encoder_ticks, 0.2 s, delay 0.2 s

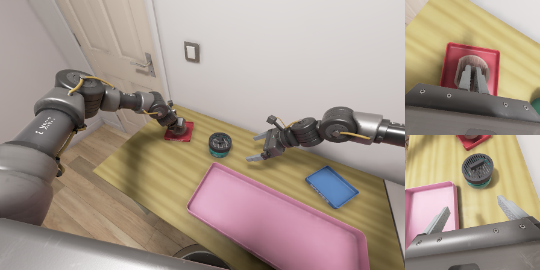R joints 90 41 -109 104 -32 4 -102, 552 -126 141, 18 62 -76, 96 -27 0, 110. L joints 89 26 -125 77 -34 -21 -40, 714 255 52, 57 -1 -82, -2 -100 0, 10. Torso joints 743. Base. Camera 128 14 657, 66 12 -74, 17 -98 0
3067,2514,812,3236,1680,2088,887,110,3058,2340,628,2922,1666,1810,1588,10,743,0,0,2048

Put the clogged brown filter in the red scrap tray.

3067,2514,813,3235,1679,2090,887,110,3020,2342,660,2896,1672,1799,1554,7,742,0,0,2048
